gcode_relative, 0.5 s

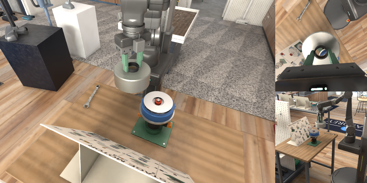R 452 84 286, 0 0 -100, -85 52 0, 46. Base. Camera 884 291 614, -67 -28 -69, -42 91 4

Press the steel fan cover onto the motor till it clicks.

G91 G1 X26.2 Y108.6 Z4.3 A-0.1 B0.1 C7.6 S35.9
